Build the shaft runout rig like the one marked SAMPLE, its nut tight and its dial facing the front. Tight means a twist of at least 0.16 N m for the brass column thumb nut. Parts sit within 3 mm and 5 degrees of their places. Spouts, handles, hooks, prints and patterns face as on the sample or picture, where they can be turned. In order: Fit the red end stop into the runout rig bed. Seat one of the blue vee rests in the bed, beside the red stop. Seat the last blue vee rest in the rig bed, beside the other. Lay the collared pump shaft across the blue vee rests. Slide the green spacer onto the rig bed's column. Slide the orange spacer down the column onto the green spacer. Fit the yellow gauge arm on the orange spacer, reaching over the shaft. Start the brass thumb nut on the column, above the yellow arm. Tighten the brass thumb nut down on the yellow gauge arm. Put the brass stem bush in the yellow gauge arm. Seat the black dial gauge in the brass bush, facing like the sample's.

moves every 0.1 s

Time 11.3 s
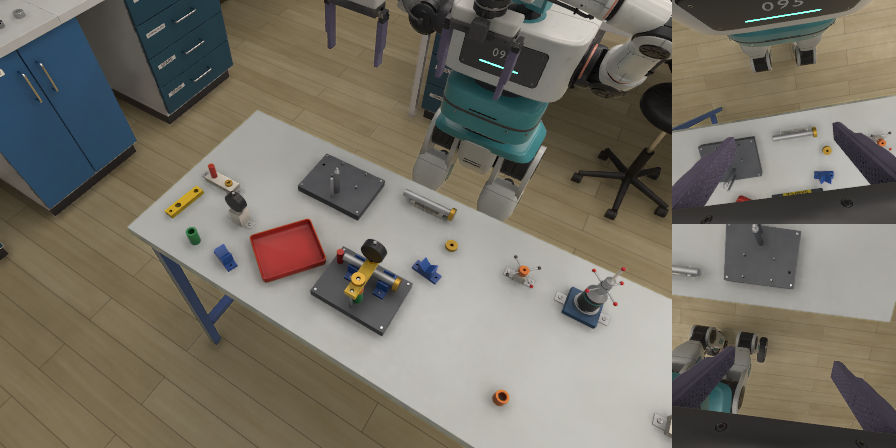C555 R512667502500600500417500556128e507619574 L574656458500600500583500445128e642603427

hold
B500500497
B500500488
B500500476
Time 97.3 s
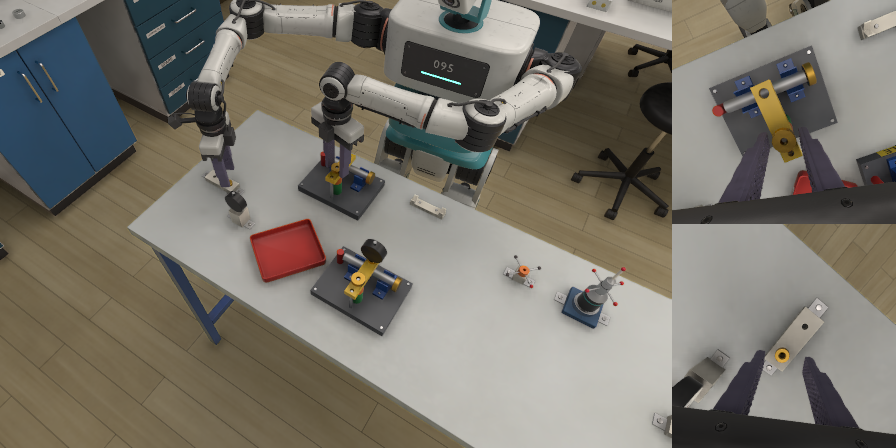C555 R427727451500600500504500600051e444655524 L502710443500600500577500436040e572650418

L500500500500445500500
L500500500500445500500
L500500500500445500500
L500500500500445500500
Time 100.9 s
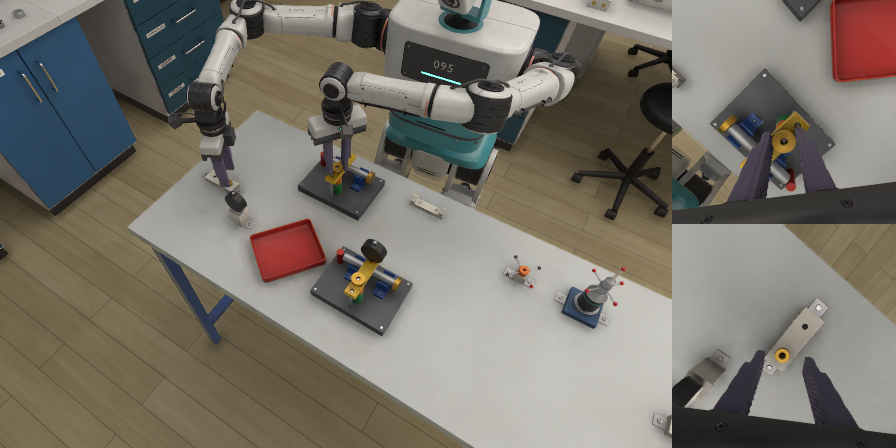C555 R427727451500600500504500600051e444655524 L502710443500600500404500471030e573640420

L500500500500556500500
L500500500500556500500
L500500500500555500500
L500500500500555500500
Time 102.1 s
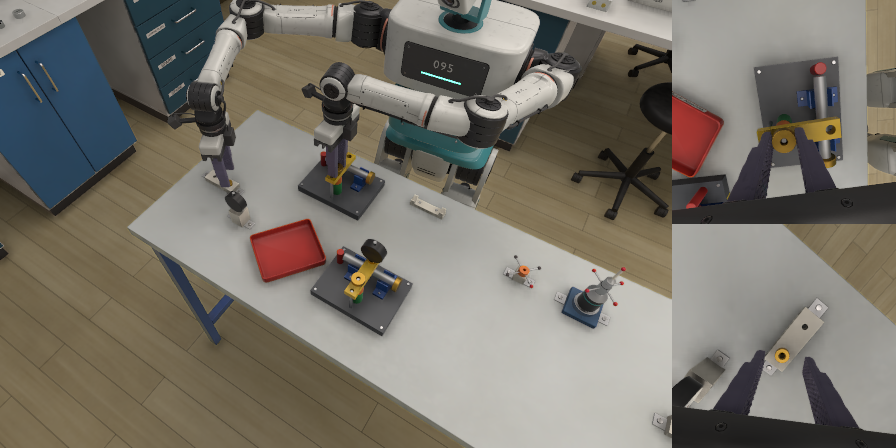C555 R427727451500600500504500600051e444655524 L502711443500600500560500580030e572647418

L500500500500556499500
L500500500500556500500
L500500500501555500500
L500500500500555500500
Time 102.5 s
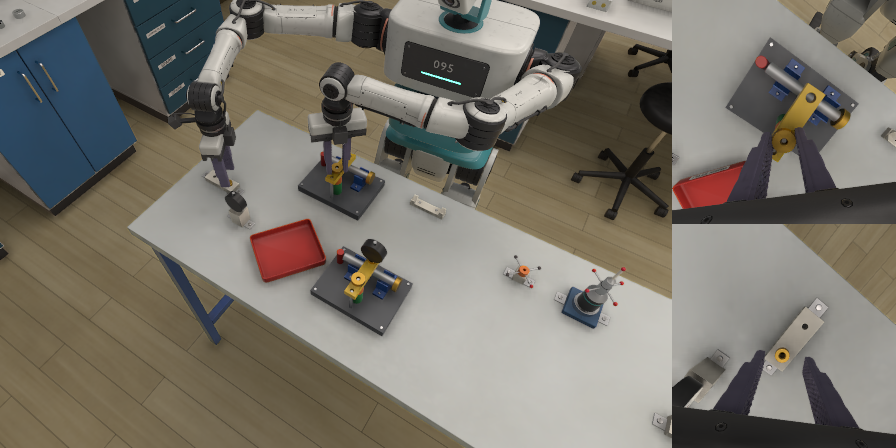C555 R427727451500600500504500600051e444655524 L502711443500600500600500509030e572649418

L500500500500555500500
L500500500500556499500
L500500500500556500500
L500500500500555500500
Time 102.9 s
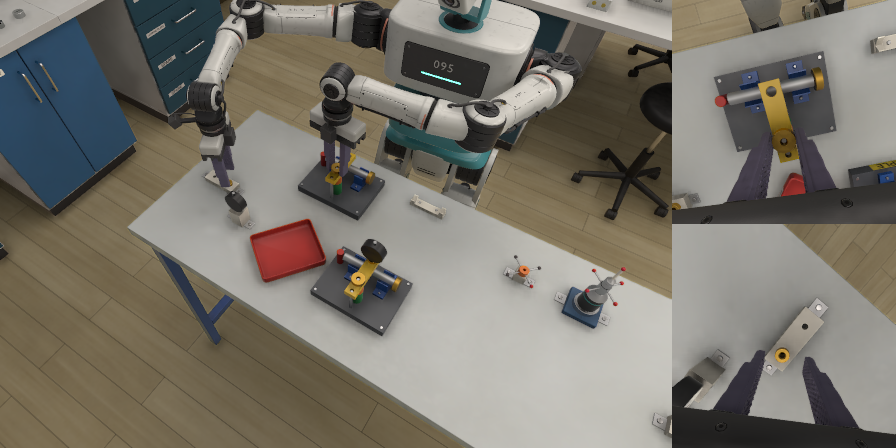C555 R427727451500600500504500600051e444655524 L502711443500600500573500432030e572650418

L500500500500555500500
L500500500500556500500
L500500500500556500500
L500499500500552500500
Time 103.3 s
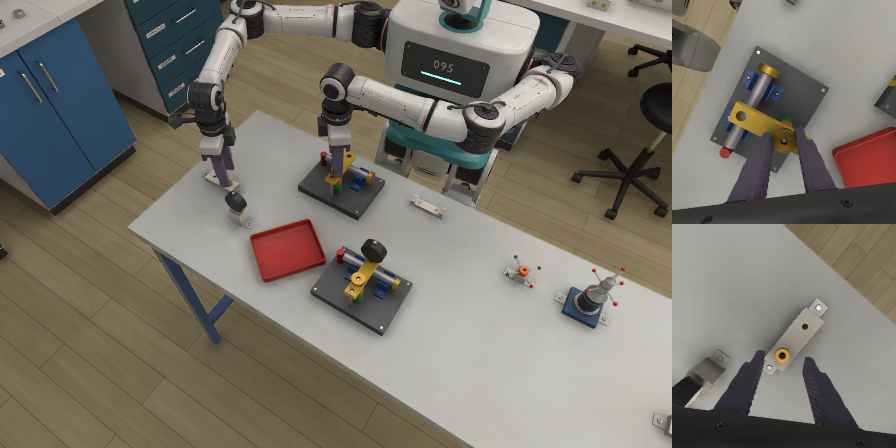C555 R427727451500600500504500600051e444655524 L502711443500600500500500400030e572651418

L500499500500532500500
L500499500500512500500
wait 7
L500498500500500500510
hold
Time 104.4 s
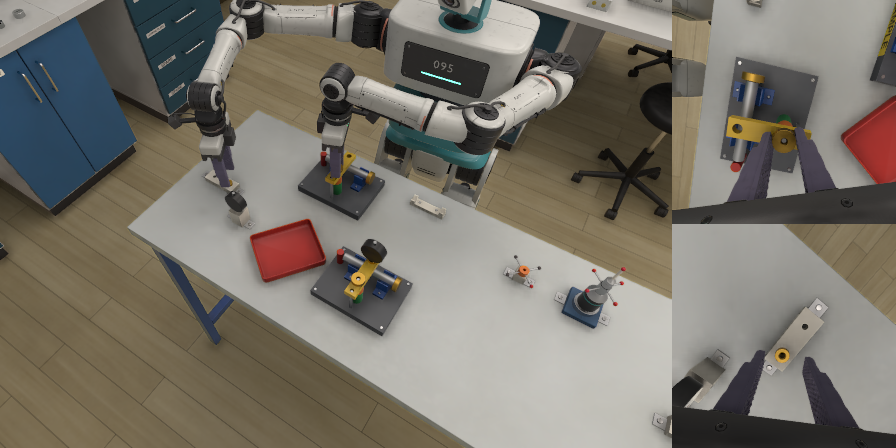C555 R427727451500600500504500600051e444655524 L502711443500600500481500402030e572651418

hold
hold
L500500500
hold
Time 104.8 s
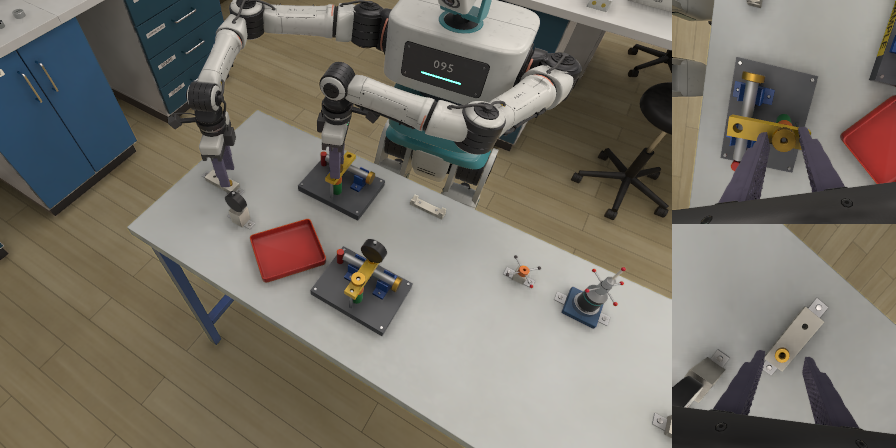C555 R427727451500600500504500600051e444655524 L502710443500600500481500402040e572651418

L500501500500488500500
L500501500500466500500
L500500500500451500500
L500500500500446500500
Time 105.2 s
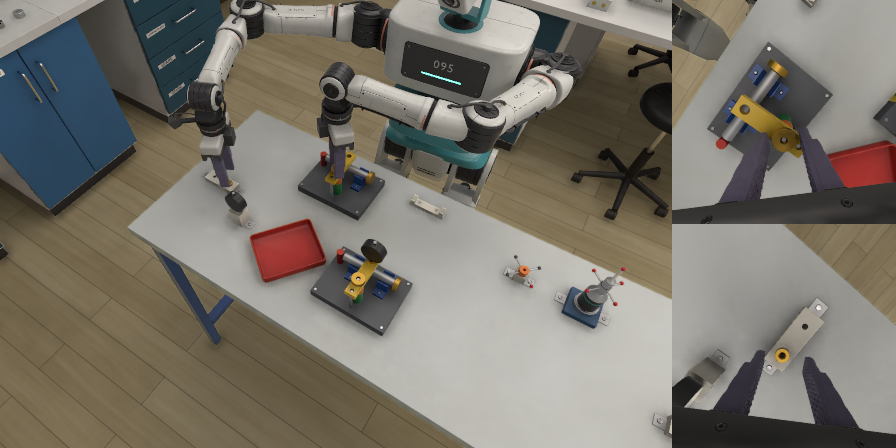C555 R427727451500600500504500600051e444655524 L501710443500600500534500406040e572651418

L501500500500445500500
L501500500500445500500
L500500500500445500500
L499500500500445500500
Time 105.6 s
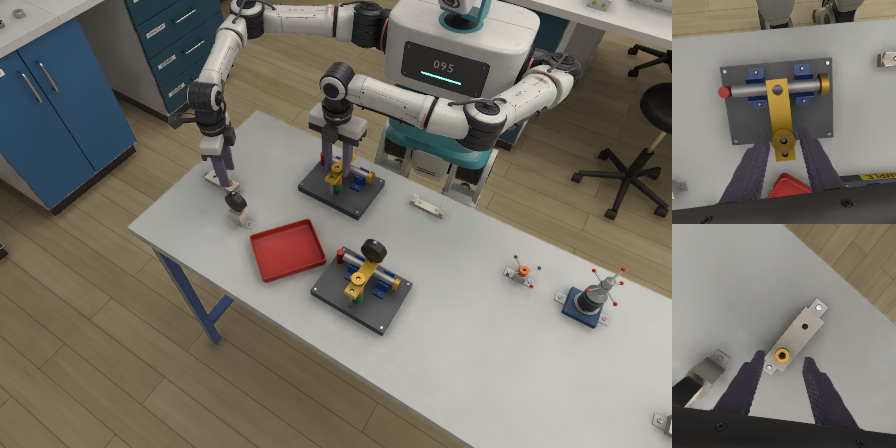C555 R427727451500600500504500600051e444655524 L502710443500600499592500461040e572649418

L500500500500445500500
L500500500500445500500
L500500500500445500500
L500500500500445500500
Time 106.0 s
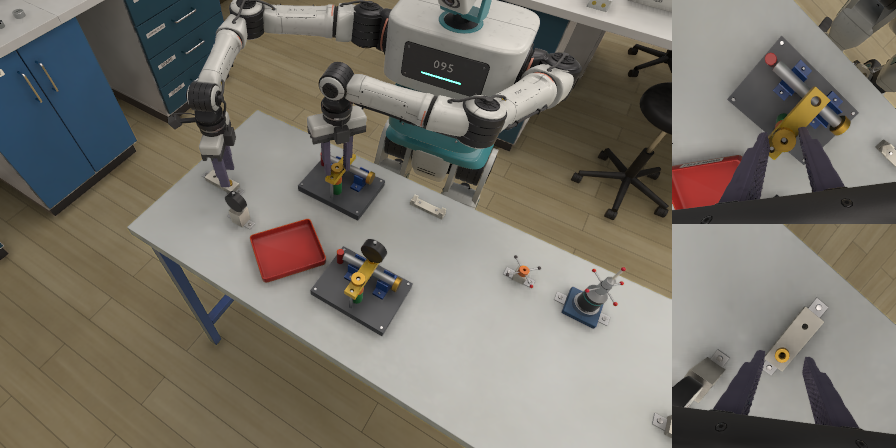C555 R427727451500600500504500600051e444655524 L502710443501600500591500542040e572648418

L500500500500445501500
L500500500500446501500
L500500500500446500500e500500500
L500500500500445500500
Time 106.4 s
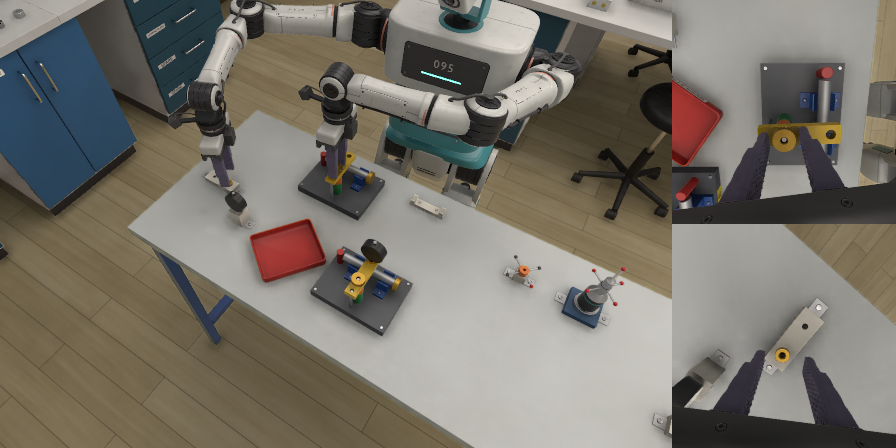C555 R427727451500600500504500600051e444655524 L502710443500600500531500595040e572647418

L500500501500445500500
L500500500500445500500
L500500500500445500500
L500500500500445500500
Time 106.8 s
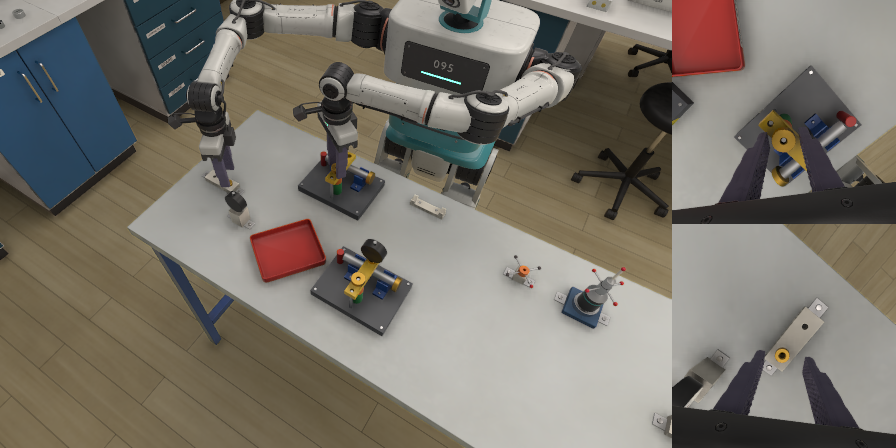C555 R427727451500600500504500600051e444655524 L502710443500600500451500587040e572645418

L500500500500445500500
L500500500499445500500
L500499500499446500500
L500500500500446500500
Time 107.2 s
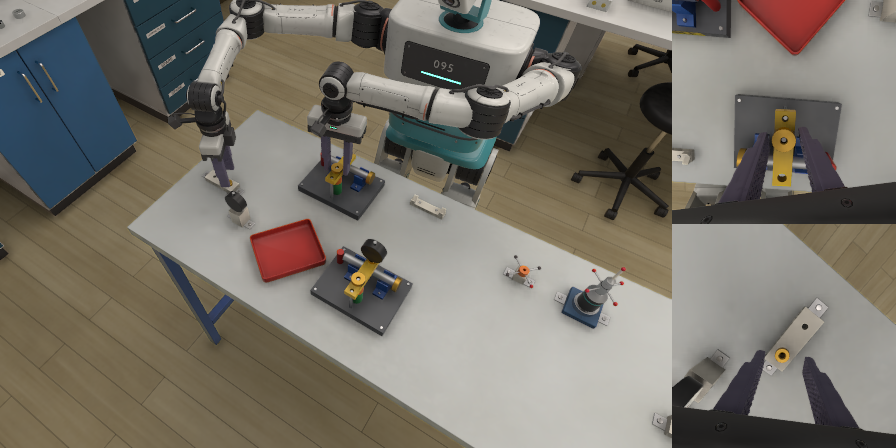C555 R427727451500600500504500600051e444655524 L502710443500600500403500523040e572643419

L500500500500445500500
L500500500500445500500
L500500500500445500500
L500500500500445500500
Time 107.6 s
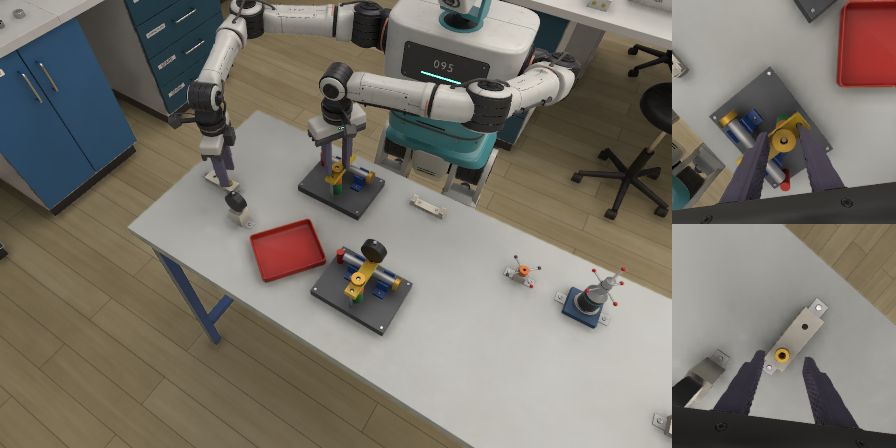C555 R427727451500600500504500600051e444655524 L501710443500600500417500444040e573640420

L500500500500457500500
L500500500500480500500
L500500500500495500500
hold
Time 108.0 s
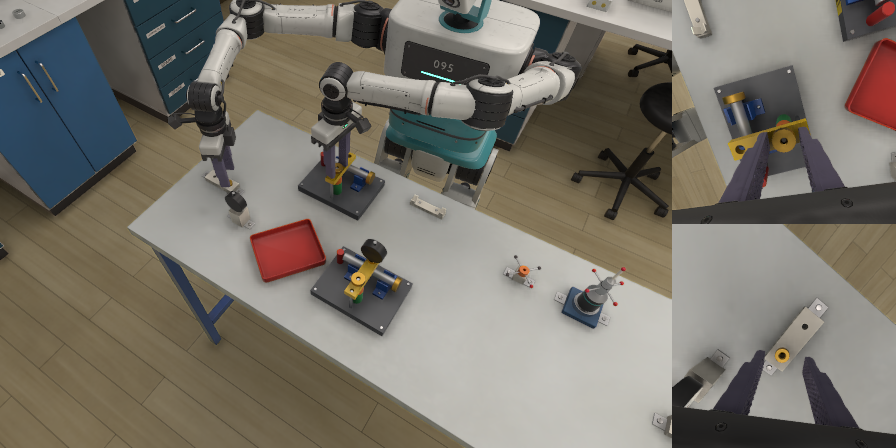C555 R427727451500600500504500600051e444655524 L502710443500600500437500423040e573638420

L500500500500500500488
hold
hold
hold
hold
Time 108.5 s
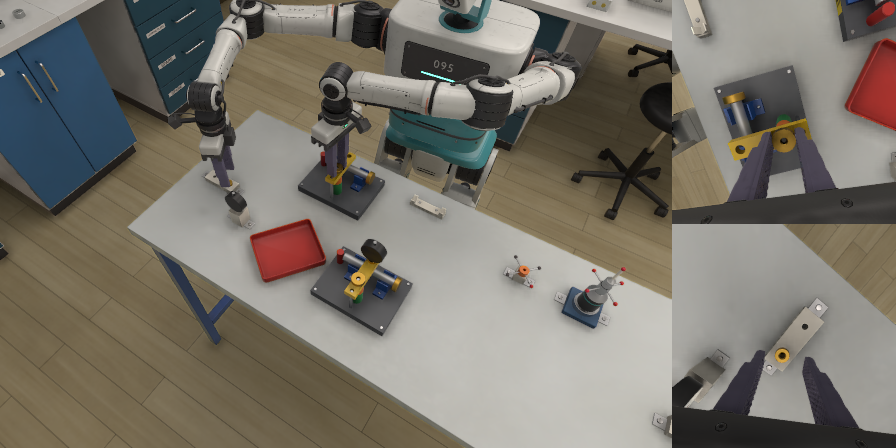C555 R427727451500600500504500600051e444655524 L502710443500600500437500423030e573638420

hold
L500500500500512500500
L500500500500533500497
L500500500500548500500
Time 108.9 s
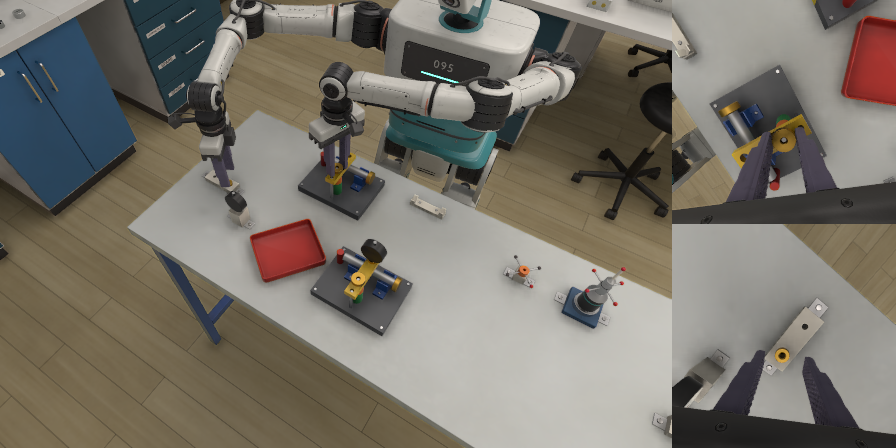C555 R427727451500600500504500600051e444655524 L502710443500600500416500446031e573639420

L500500500500554500505
L500500500500554500500
L500500500500553500500
L500500500500554500500
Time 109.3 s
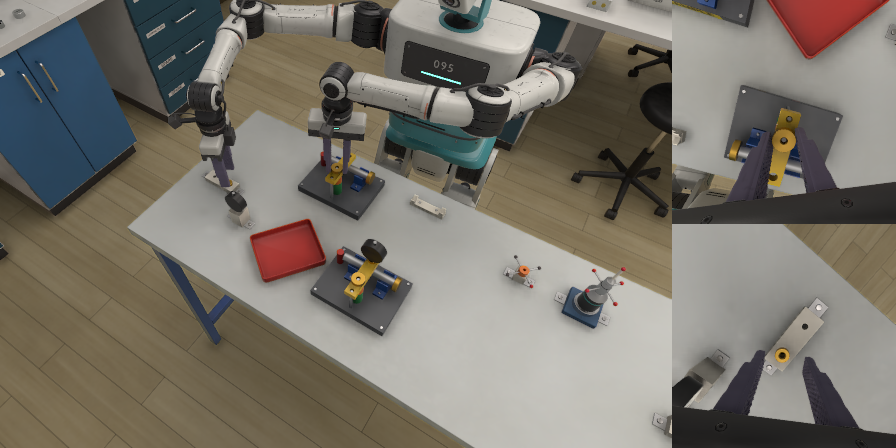C555 R427727451500600500504500600051e444655524 L502710443500600500403500523030e573642419

L500500500500554500500
L500500500500554500500
L500500500500554500500
L500500500500554499500
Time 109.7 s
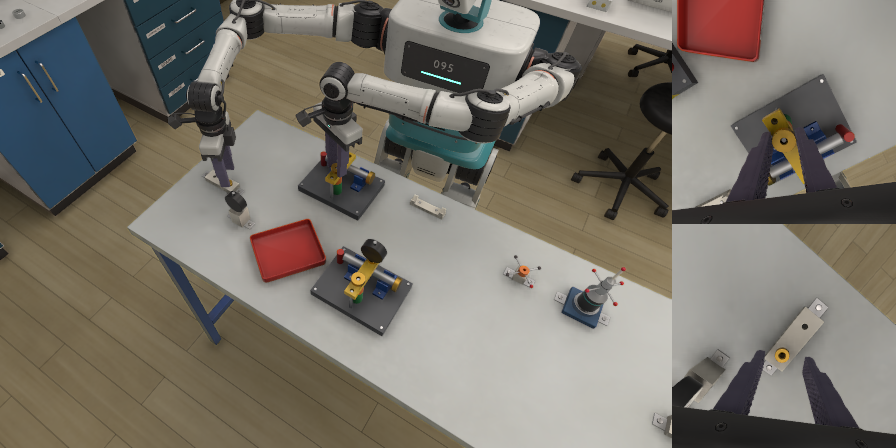C555 R427727451500600500504500600051e444655524 L502710443500600500448500585031e573644418

L500500500500554499500
L500500500500542500500
L500500500500521500500
hold
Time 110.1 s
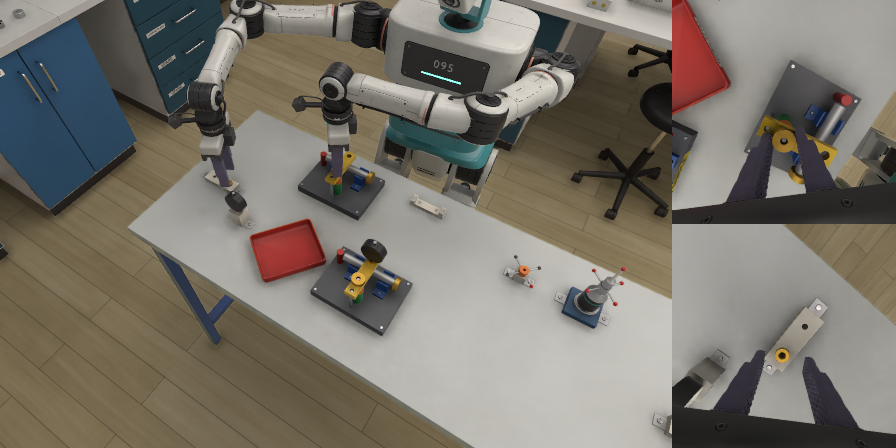C555 R427727451500600500504500600051e444655524 L501710443500600500494500600031e572646418

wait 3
L501501500
hold
hold
L501501500500516500490
L501501500500532500500
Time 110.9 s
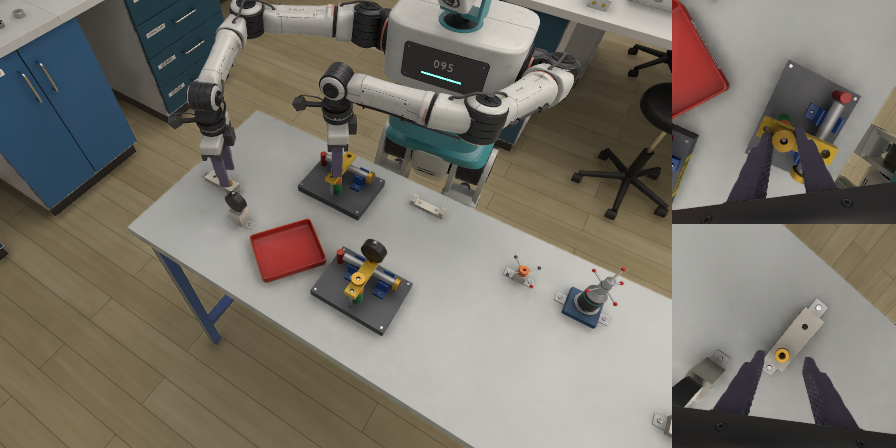C555 R427727451500600500504500600051e444655524 L502710443500600500503500600031e572646418

L500501500500538500500
L499501500500538500500
L500501500500539500500
L500500500500489500500
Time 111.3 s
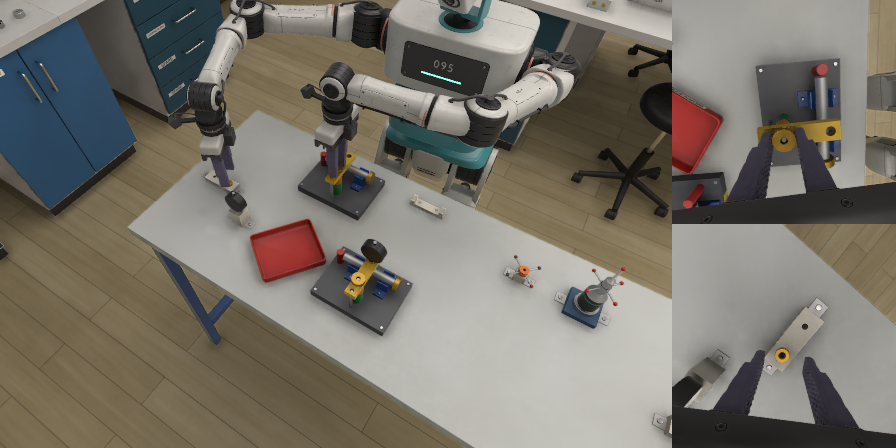C555 R427727451500600500504500600051e444655524 L502710443500600500555500584031e572647418

hold
hold
hold
L500500500
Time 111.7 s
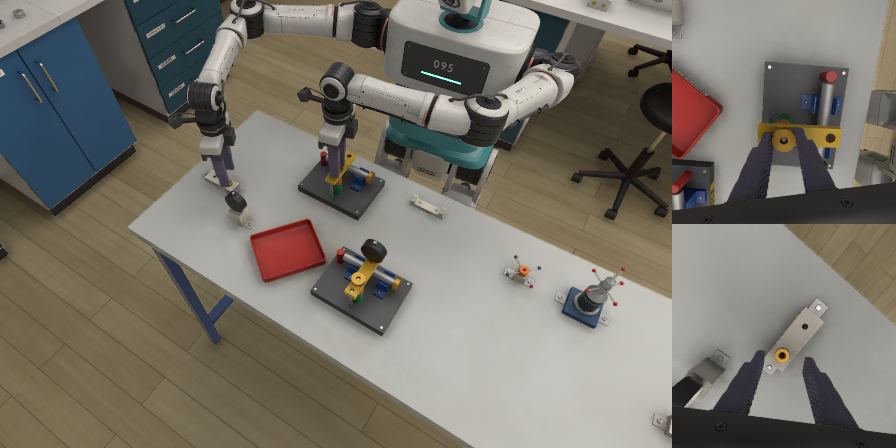C555 R427727451500600500504500600051e444655524 L502710443500600500533500594030e572647418

L500500500500506500500
L500500500500522500500
L500500500500535500500
L500500500500539500500
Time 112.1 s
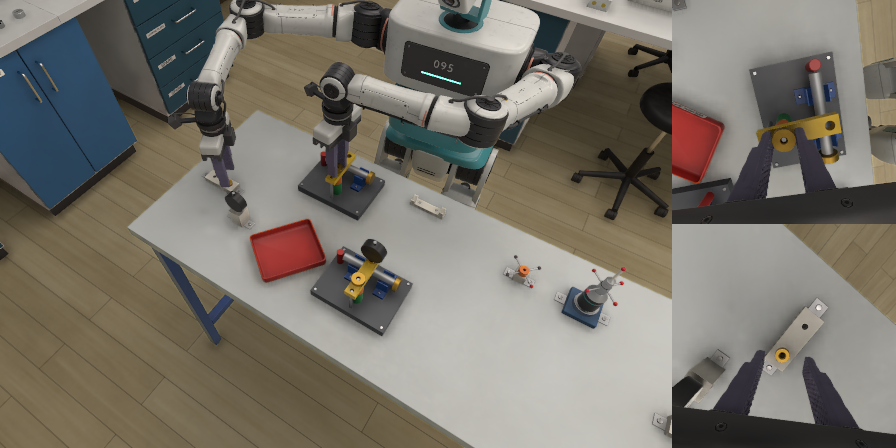C555 R427727451500600500504500600051e444655524 L502710443500600500558500581030e572647418

L500500500500536500500
L500500500500527500500
L500500500500489500500
hold
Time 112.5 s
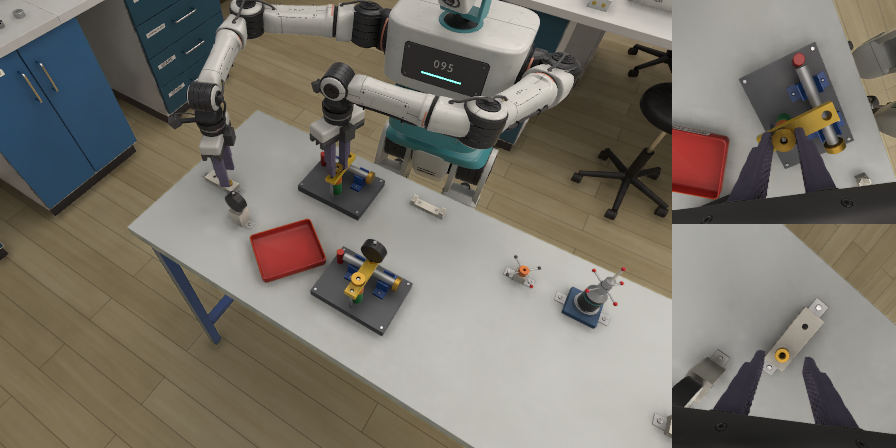C555 R427727451500600500504500600051e444655524 L502710443500600500571500570030e572648418

hold
hold
hold
L500500500500510500500
L500500500500521500500
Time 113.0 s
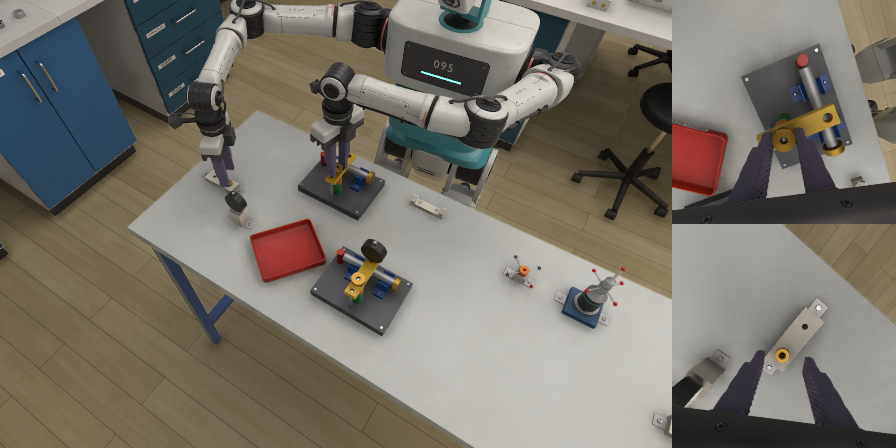C555 R427727451500600500504500600051e444655524 L502710443500600500574500567030e572648418

L500500500500526500500
L500500500500525500500
L500500500500517500500
hold
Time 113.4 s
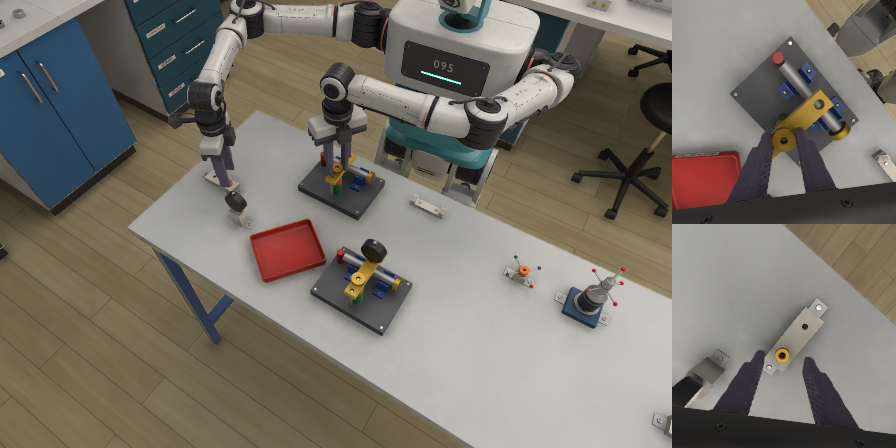C555 R427727451500600500504500600051e444655524 L502710443500600500592500540030e572648418

hold
R499505499 L500500500500501500513
R499510498
R499511498
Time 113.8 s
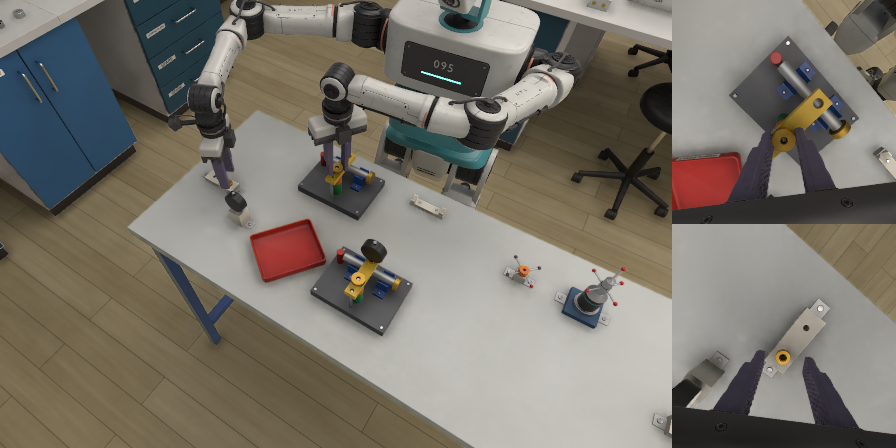C555 R427729451500600500504500600051e444656524 L502710443500600500592500539030e572648418

R499510499
R500509500
R500508500
R500505500
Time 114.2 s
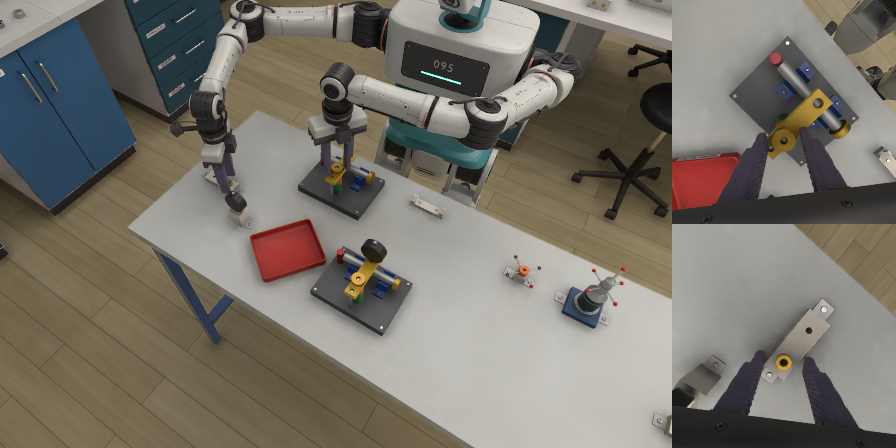C555 R427733451500600500504500600051e444657523 L502710443500600500592500538043e572648418

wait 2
R500500500500500500460
R500500500500500500460
R500500500500500500460
hold
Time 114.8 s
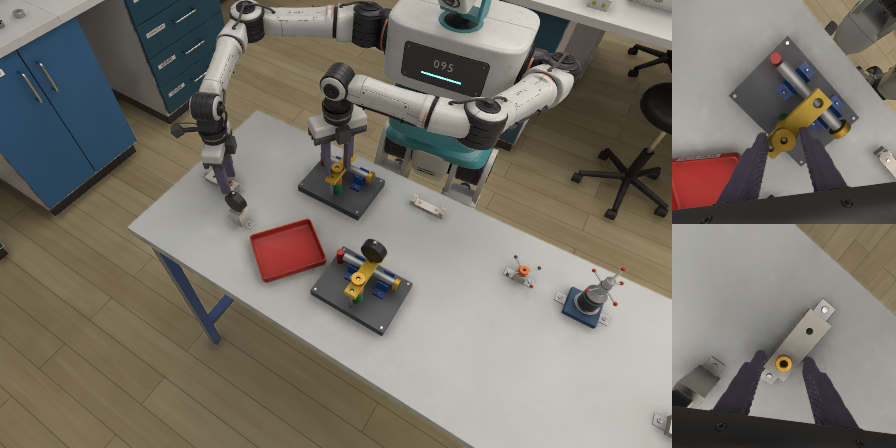C555 R427733451500600500504500600051e444657523 L502710443500600500592500538043e572648418

hold
R500500500500500500468
hold
hold
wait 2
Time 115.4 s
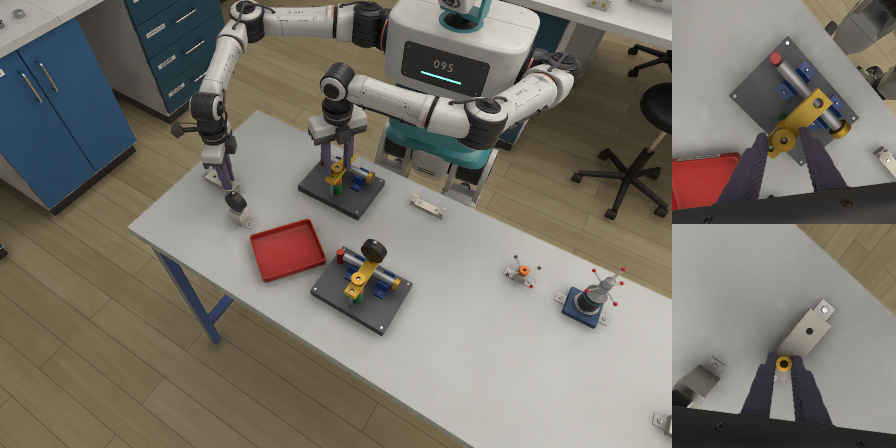C555 R427733451500600500504500600020e444657523 L502710443500600500592500538043e572648418

R500492500 L500492500
R501483500 L502485500
R506474500500499500500 L510480497
R513470501500497500500 L519480493500500500517
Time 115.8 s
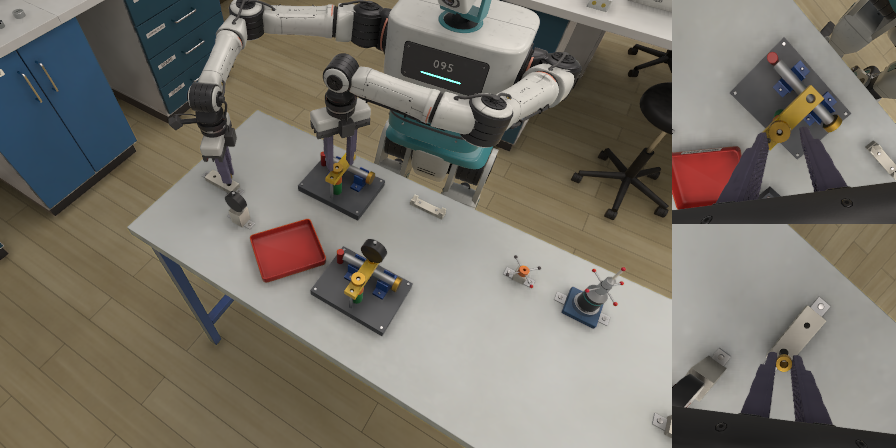C555 R428725451500600500503500600020e444655524 L504704442500600500592501538043e574645417

R524470501500492500500 L533486487
R535475503501487500500 L544493483
R542479503501483499500 L549498481
R546481503500482499500 L550502481
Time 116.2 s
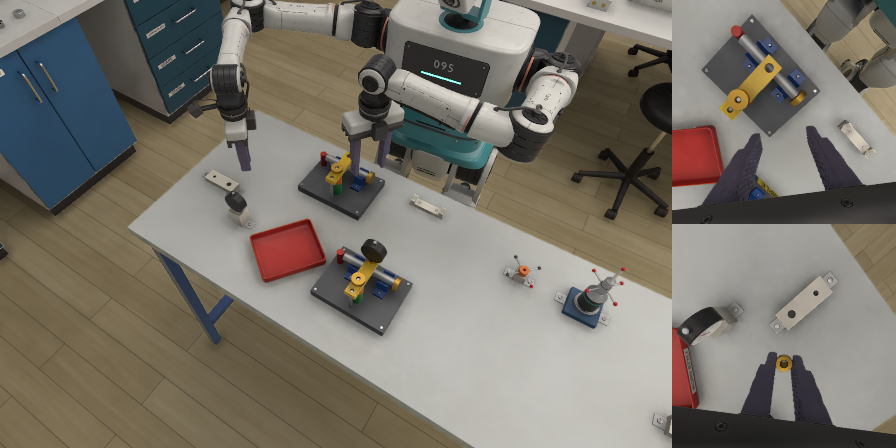C555 R444714452499600500482500598020e444653527 L523701435499600500592501538060e589644405

R547483504500482499500e501492500 L550505481
R547484504501482500500e501490496 L550506481
R548486503501481499500 L551507481
R549487503500481499500 L550508481
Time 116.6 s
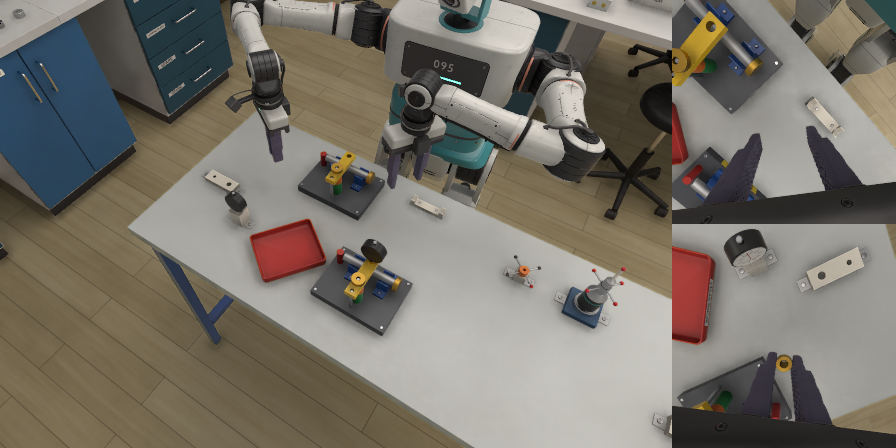C555 R465708453499600500456500590020e444649526 L545704427499600500592501538060e610646396

R549488504500481499500 L548508482
R548488504501482499500 L544507484
R548489503501482499500 L533505488
R548490503500482499500e505487477 L521504492
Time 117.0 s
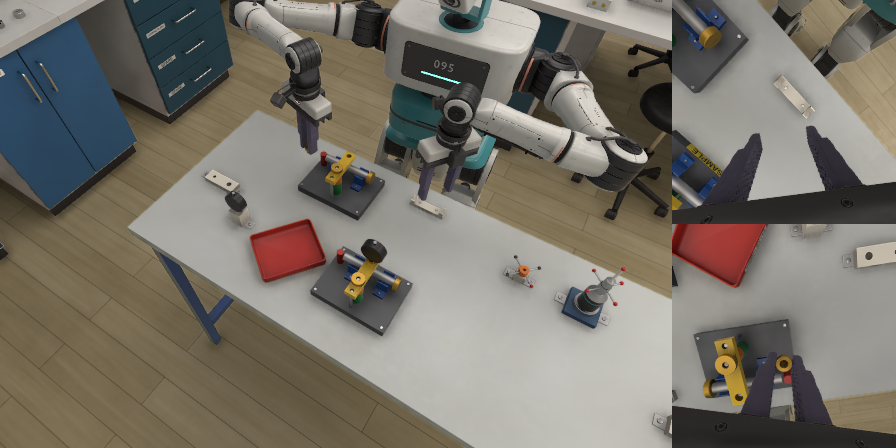C555 R486703455499600500432499574020e445646518 L562706420499600500592501538060e630650393

R546492503500483499500e506485477 L509502496
R542495503500484499500
R538498502500487499500 L500500500500500499500
R534502502500490499500 L500500500
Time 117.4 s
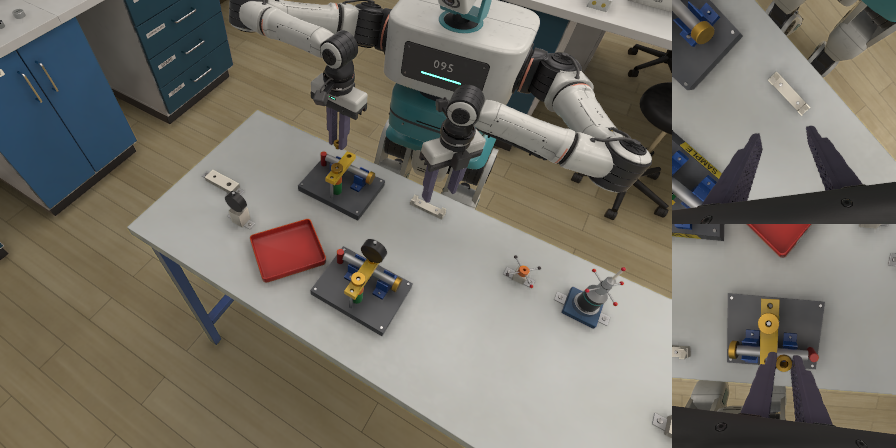C555 R504701456500600500418500557020e448640508 L563707420500600500592500538060e632651393

R526509502500494500500
R517516502500497500500
R507515501
R502510500500500499500
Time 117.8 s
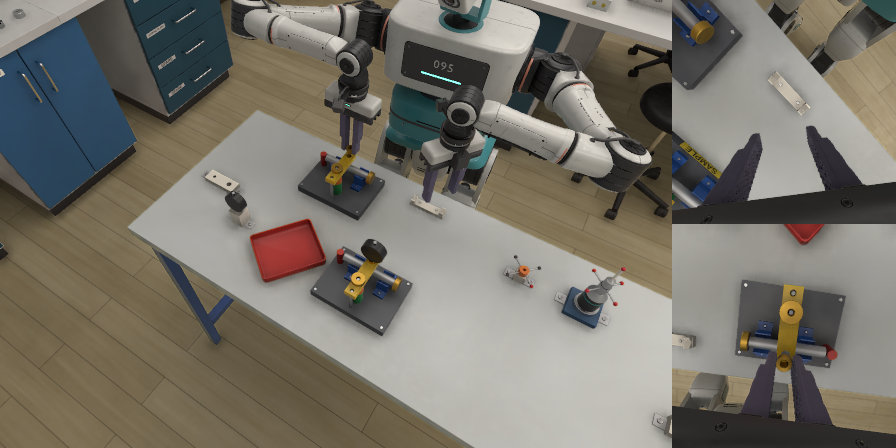C555 R510706457499600500416500554020e450641501 L563707420500600500592500538060e632651393

R500505499
hold
hold
hold
R498501501
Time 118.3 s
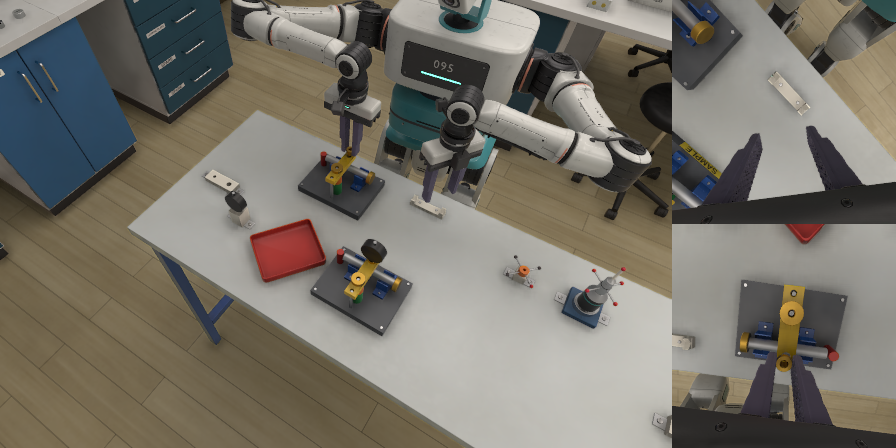C555 R510707457500600500416500554020e450642501 L563707420500600500592500538060e632651393

R497502501
R498503500
R500504500
R500504500
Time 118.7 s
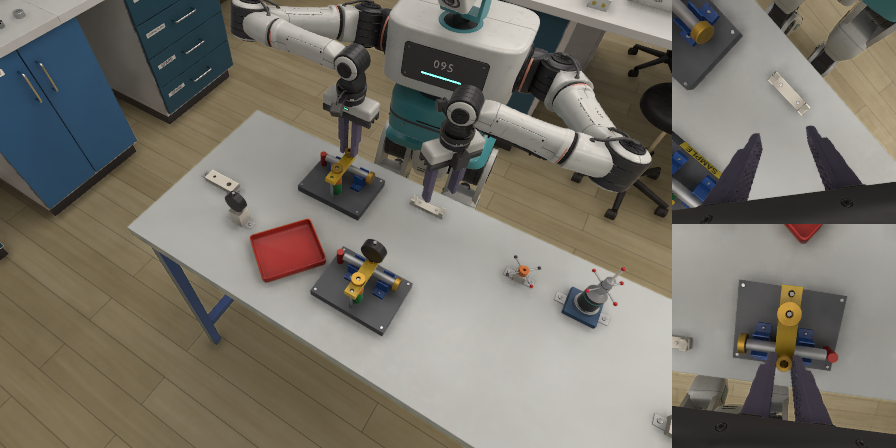C555 R510709457500600500416500554020e449643502 L563707420500600500592500538060e632651393

R500504500
hold
hold
hold
R500503500
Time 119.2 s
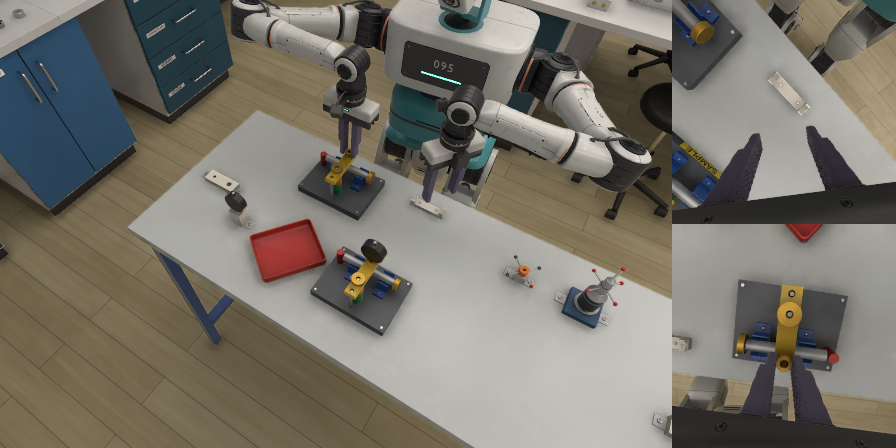C555 R510709457500600500416500554020e449643501 L563707420500600500592500538060e632651393

R500505500
hold
hold
hold
R500504500
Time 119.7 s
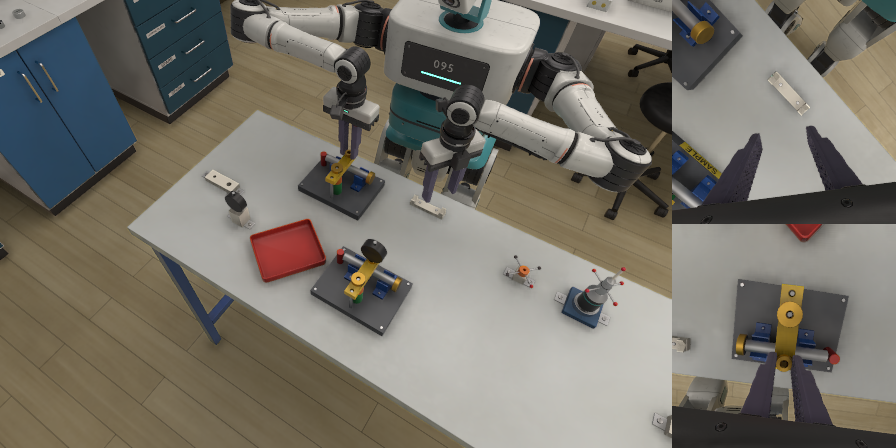C555 R510710457500600500416500554020e449644501 L563707420500600500592500538060e632651393

R500506500
R500506500
R500506500
hold
